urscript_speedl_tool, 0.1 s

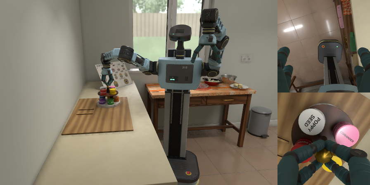R -259 419 1588, 1 100 0, 84 -1 54, 0, tips 20 -4 128, 19 7 130, -19 8 129, -19 -9 130. L 352 151 1049, 0 100 0, -99 0 16, 112, tips 19 66 131, 19 -66 131, -19 -66 131, -19 66 131. Base. Camera 605, 0 30 95, 100 0 0

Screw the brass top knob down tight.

speedl(in_tool([0.000, 0.000, 0.000, -0.01, -0.02, 2.00]), a=5) # right
rq_move(255) # right
set_thumb([0.000, 0.000, 0.000]) # right
set_index([0.000, 0.000, 0.000]) # right
set_middle([0.000, 0.000, 0.000]) # right
set_ring([0.000, 0.000, 0.000]) # right
speedl(in_tool([0.000, 0.000, 0.000, 0.00, 0.00, 0.00]), a=5) # left
rq_move(0) # left
set_thumb([0.000, 0.000, 0.000]) # left
set_index([0.000, 0.000, 0.000]) # left
set_middle([0.000, 0.000, 0.000]) # left
set_ring([0.000, 0.000, 0.000]) # left
set_base([0.000, 0.000, 0.00])
